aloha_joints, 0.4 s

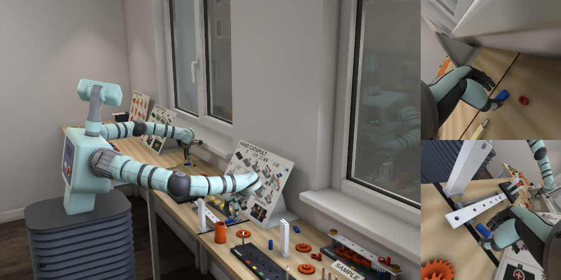R joints 65 70 -52 55 158 -112 -67, 537 -416 42, 0 0 -100, -19 98 0, 30, tips 13 18 104, 17 61 105, 3 61 105. L joints 91 46 -89 44 93 -95 130, 695 387 38, 0 0 -100, -23 -97 0, 30, tips 12 -19 104, 18 -61 105, 3 -61 105. Torso joints 168. Base. Camera -231 -1771 816, 43 86 -27, 89 -46 -3
[1.592, 0.800, -1.553, 0.772, 1.629, -1.653, 2.269, 0.37, 0.012, -0.019, 0.104, 0.018, -0.061, 0.105, 0.003, -0.061, 0.105, 1.133, 1.215, -0.907, 0.965, 2.757, -1.962, -1.178, 0.37, 0.013, 0.018, 0.104, 0.017, 0.061, 0.105, 0.003, 0.061, 0.105, 0.168, 0.000, 0.000, 0.000]

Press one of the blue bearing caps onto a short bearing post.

[1.593, 0.807, -1.553, 0.787, 1.630, -1.658, 2.279, 0.37, 0.012, -0.018, 0.104, 0.018, -0.061, 0.105, 0.003, -0.061, 0.105, 1.081, 1.178, -0.827, 0.947, 2.701, -1.974, -1.179, 0.37, 0.012, 0.018, 0.104, 0.018, 0.061, 0.105, 0.003, 0.061, 0.105, 0.167, 0.000, 0.000, 0.000]
